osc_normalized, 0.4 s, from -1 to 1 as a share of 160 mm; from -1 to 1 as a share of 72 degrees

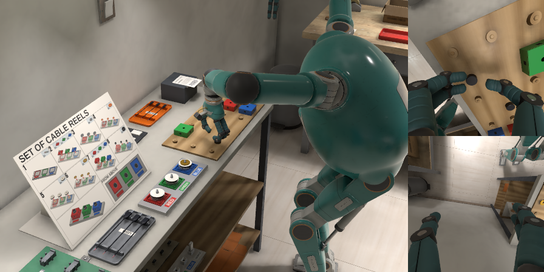R 334 -508 275, 0 0 -100, 0 100 0, 126, tips 0 -75 146, 12 74 147, -12 74 147. L 436 201 41, 2 -9 -100, 80 -59 7, 30, tips 0 24 130, 12 -23 131, -12 -23 131. Base. Camera 58 1808 1058, 21 -82 -53, -97 -25 0

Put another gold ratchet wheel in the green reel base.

[0.000, 0.000, 0.000, 0.000, 0.000, 0.000, -1.00, 0.000, 0.000, 0.000, 0.000, 0.000, 0.000, 0.000, 0.000, 0.000, -0.153, -0.556, -0.003, 0.022, 0.011, 0.033, 0.53, 0.000, 0.000, 0.000, 0.000, 0.000, 0.000, 0.000, 0.000, 0.000, 0.000, 0.000, 0.000]
